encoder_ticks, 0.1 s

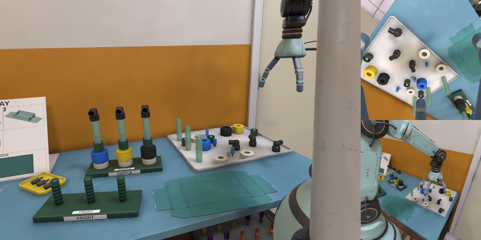R joints 42 7 113 5 55 -135, 305 -270 297, 0 0 -100, 0 100 0, 142, tips 0 -82 147, 71 41 147, -71 41 147. Torso joints 307. Base. Camera -154 449 406, 82 -50 -28, -53 -85 -3
2528,2131,3338,2100,2676,515,142,0,-82,147,71,41,147,-71,41,147,307,0,0,2048

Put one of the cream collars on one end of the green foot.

2511,2140,3324,2098,2679,537,126,0,-70,147,61,35,147,-61,35,147,307,0,0,2048
